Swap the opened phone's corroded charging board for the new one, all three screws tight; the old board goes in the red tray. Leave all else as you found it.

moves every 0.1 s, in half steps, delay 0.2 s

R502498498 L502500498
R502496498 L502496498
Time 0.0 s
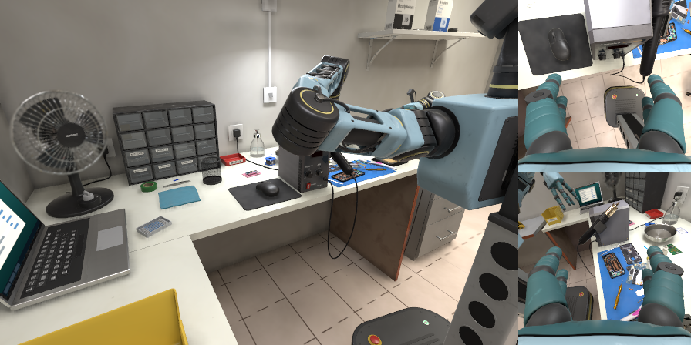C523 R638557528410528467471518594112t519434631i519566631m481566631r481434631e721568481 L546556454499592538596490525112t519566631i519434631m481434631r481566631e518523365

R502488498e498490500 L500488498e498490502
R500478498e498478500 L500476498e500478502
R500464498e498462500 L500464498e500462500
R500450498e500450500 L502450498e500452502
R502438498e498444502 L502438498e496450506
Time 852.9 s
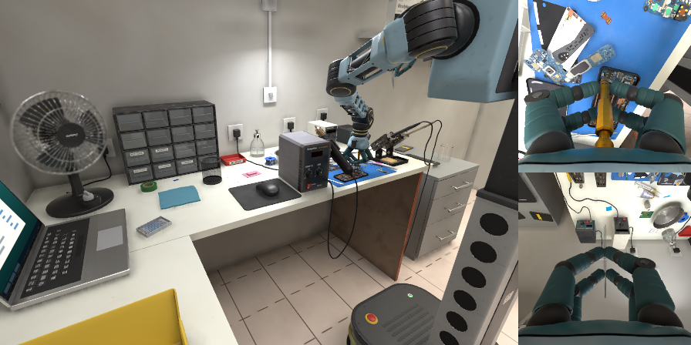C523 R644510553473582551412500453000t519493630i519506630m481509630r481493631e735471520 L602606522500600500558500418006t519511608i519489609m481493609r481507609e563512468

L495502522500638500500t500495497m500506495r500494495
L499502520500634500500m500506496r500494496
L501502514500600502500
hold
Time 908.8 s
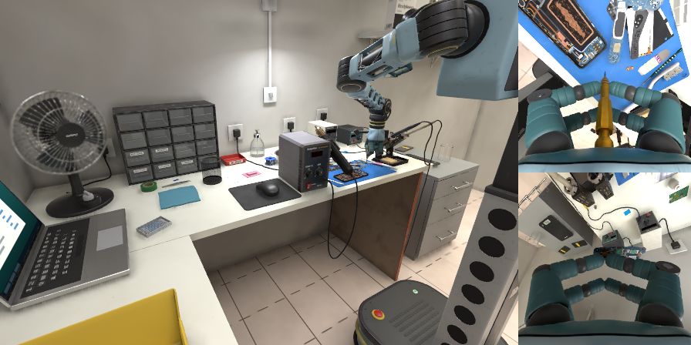C523 R644515557502588547400500503000t519492609i519509609m481507609r481493608e719467536 L621600524500600499509501600004t519510609i519490609m481494607r481506607e574511474

L498528496502494500500
L500520498
hold
L500502498
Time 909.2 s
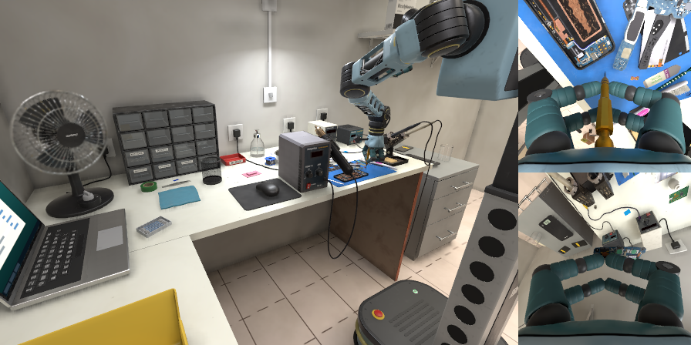C523 R644515557502588547400500503000t519492609i519509609m481507609r481493608e719467536 L620606523500600500502500600004t519510609i519490609m481494607r481506607e575514473

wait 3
Lt500496497i500507495m500504498r500496498
L500500498t500497498i500505496m500503499r500497499
Lm500502499r500498499
Lt500498498i500504497r500498499
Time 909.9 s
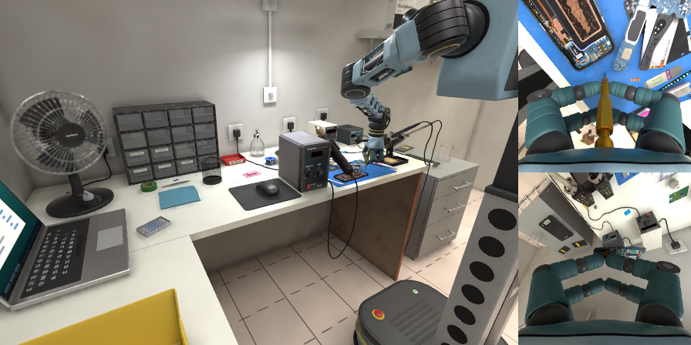C523 R644515557502588547400500503000t519492609i519509609m481507609r481493608e719467536 L621606524500600500502500600005t519511609i519489609m481494608r481506607e576514473

Lm500502499
Li500504497m500501499r500499499
L502500498
L506500498t500498499i500503497
L514500497m500501499
L520502497
L526506496i500503498r500499500
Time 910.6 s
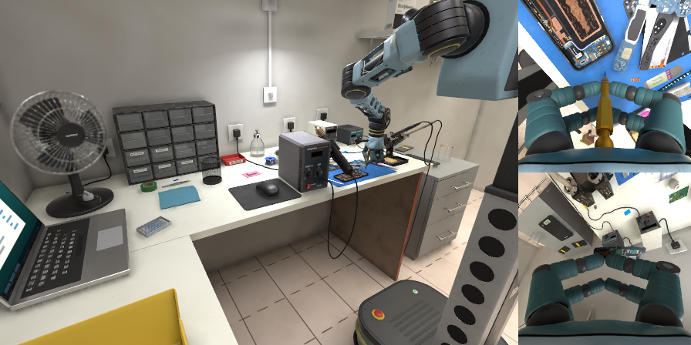C523 R644515557502588547400500503000t519492609i519509609m481507609r481493608e719467536 L621606524500600500502500600005t519511609i519489609m481493608r481507608e576515473

L530510496
L534516498
L532522498
L530530498r500498499
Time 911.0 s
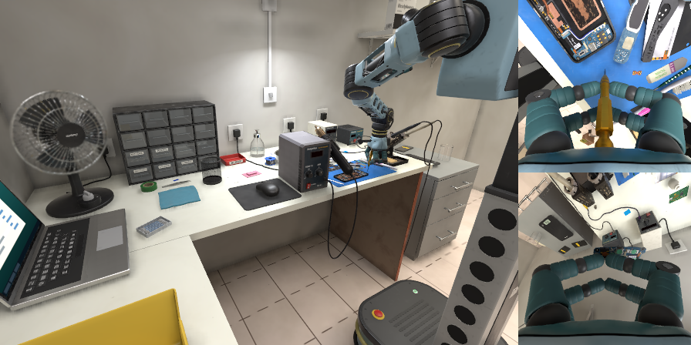C523 R644515557502588547400500503000t519492609i519509609m481507609r481493608e719467536 L625607523500600500502500600005t519511609i519489609m481493608r481507608e579515474

L524538496t500499500i500501500m500502499
L516542495t500496501i500503502m500503501r500497501
L496500500500500500500i500503502
Lt500496501i500504502r500498501
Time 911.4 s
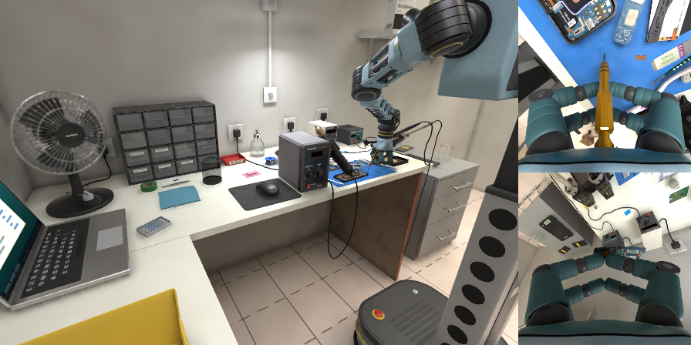C523 R645515556501588547400500503000t519492609i519509609m481507609r481493608e719467536 L632609523498600500502500600000t519509608i519492607m481493608r481506608e587517475

Lt500499499i500502499m500503498r500497498
Lt500498498i500503497m500505497r500495497
Ri500497499 Li500504497
Li500503498
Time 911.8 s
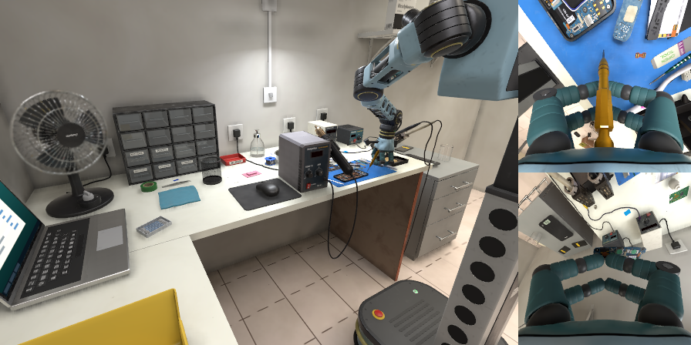C523 R643515557502588547400500503000t519492609i519509609m481507609r481493608e719467536 L630608524497600500502500600000t519506610i519494610m481494610r481506610e586517475

L502498498500500500500m500504498r500496498
Li500502498m500503497
Lt500499499r500497497
Lm500503497r500497497
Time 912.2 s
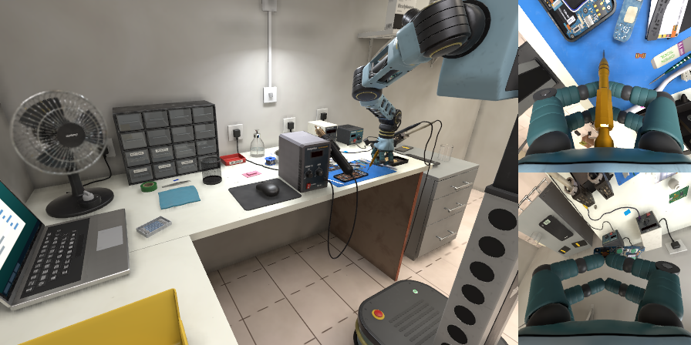C523 R644515557501588547400500503000t519492609i519509609m481507609r481493608e719467536 L631608524497600500502500600000t519506609i519494609m481494610r481506610e586517475

hold
Lm500503498
Lt500500499i500501499m500501498r500499498
Lt500504500i500496500m500496499r500504499
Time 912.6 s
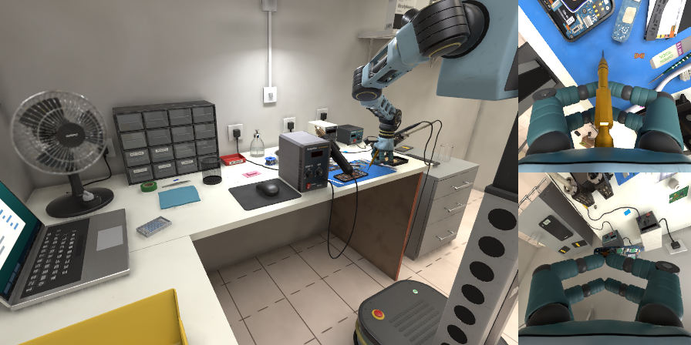C523 R644515557502588547400500503000t519492609i519509610m481507609r481493608e719467536 L631608524497600500502500600000t519507609i519494609m481494609r481506609e586516475

Lt500509500i500491500m500490499r500510499
Lt500510500i500489500m500489500r500512500
hold
Lr500505500
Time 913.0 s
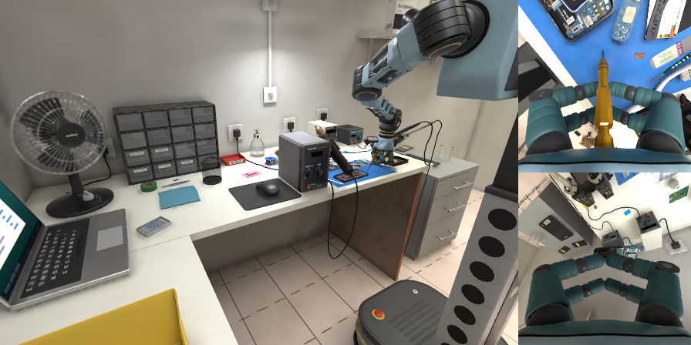C523 R644515557502588547400500503000t519492609i519509610m481507609r481493608e719467536 L631608524497600500502500600010t519514609i519487609m481487609r481513609e586516475

Li500498500
hold
Lt500499500m500501500r500499500
Li500501500m500501500
L498500496500502500500
L493502492502508502500m500501500
L489504491502516506500
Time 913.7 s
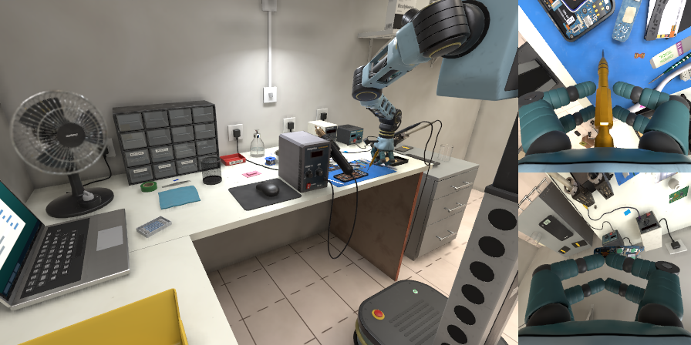C523 R644515557502588547400500503000t519492609i519509610m481507609r481493608e719467536 L631608524497600500502500600017t519517609i519483609m481483609r481517609e586516475

L485504489505524510500
L483504487505530514500
L481504485505532516500
Ri500496497 L481504485505536518500
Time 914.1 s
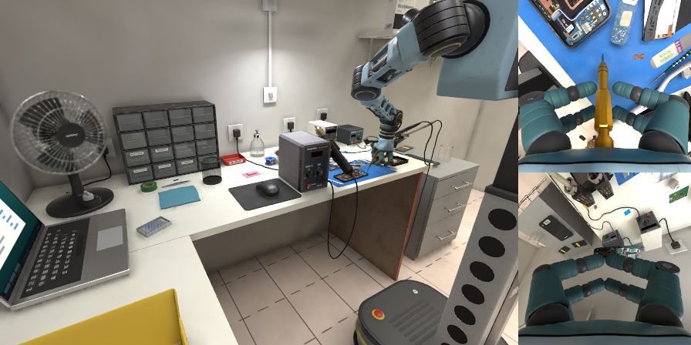C523 R644515557501588547400500503000t519492609i519509610m481507609r481493608e719467536 L629608523493600503513498599017t519517609i519483609m481483609r481517609e585516475

L479502487503536520500
L479502487503538520500
L479502489505536520500
L483502491505532516500
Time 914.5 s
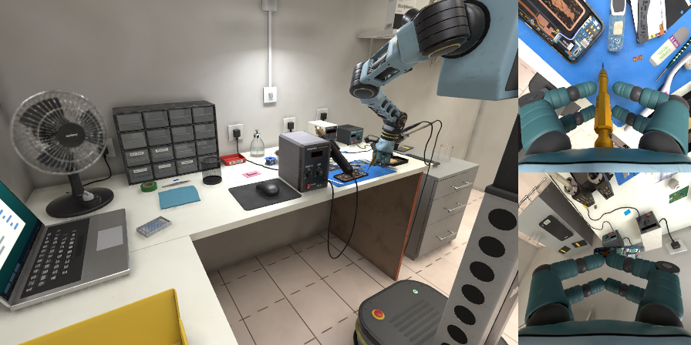C523 R644515557502588547400500503000t519492609i519509609m481507609r481493608e719467536 L626608521484599507530498595017t519517609i519483609m481483609r481517609e584514476

L488502493503520512500
hold
hold
hold
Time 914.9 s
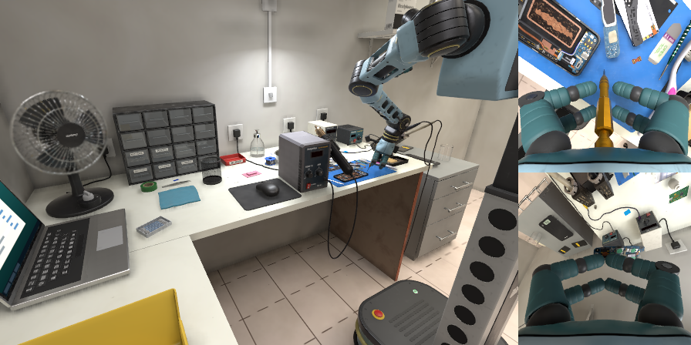C523 R644515557502588547400500503000t519492609i519509609m481507609r481493608e719467536 L624608520477597512545499589017t519517609i519483609m481483609r481517609e585513477

hold
L496500498
L494500500
hold
L494500500
hold
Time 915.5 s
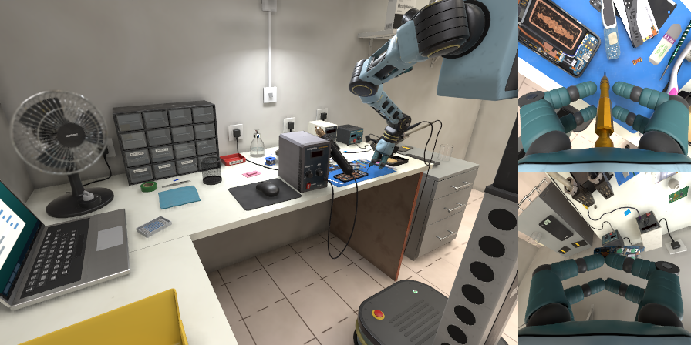C523 R644515557502588547400500503000t519492609i519509609m481507609r481493608e719467536 L623608520477596512545500589017t519517609i519483609m481483609r481517609e584513477

Rt500501500
hold
hold
Lt500495500i500505500m500505500r500495500
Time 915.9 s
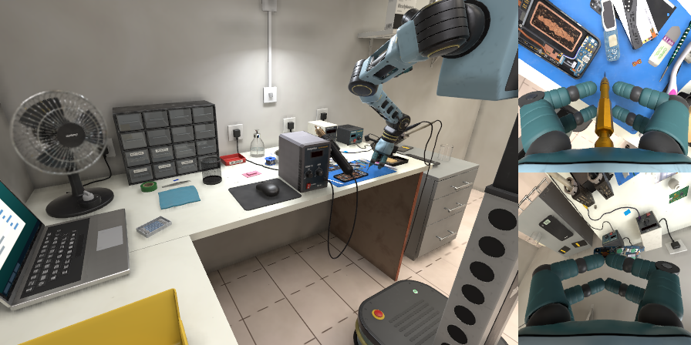C523 R644515557501588547400500503000t519492609i519509609m481507609r481493608e719467536 L623608521477596512545500589017t519517609i519483609m481483609r481517609e584513477

hold
Lm500505500
Lt500495500i500505500m500505500r500495500
Lt500495500i500505500m500505500r500495500
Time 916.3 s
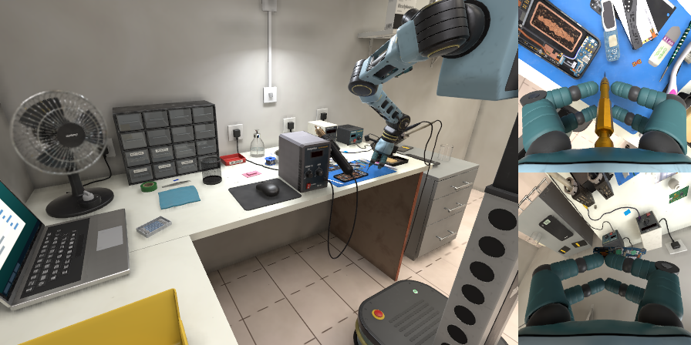C523 R644515557502588547400500503000t519492610i519508609m481507609r481493608e719467536 L623608521477596512545500589009t519512609i519487609m481487609r481513609e584513477

Lt500499500m500505500
Lt500502500i500499500m500505500r500495500
Lm500504500r500495500
Lt500497499i500503498m500501499r500499499
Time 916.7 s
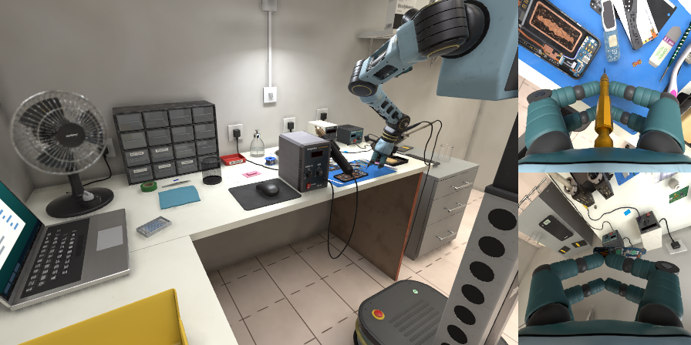C523 R644515557501588547400500503000t519492610i519508609m481507609r481493608e719467536 L623608521477596512545500589004t519510610i519490610m481492609r481509609e584513477

Lt500495497i500507496m500503496r500497496
Lt500493496i500509494m500506494r500495494
Li500509494
Lr500495496
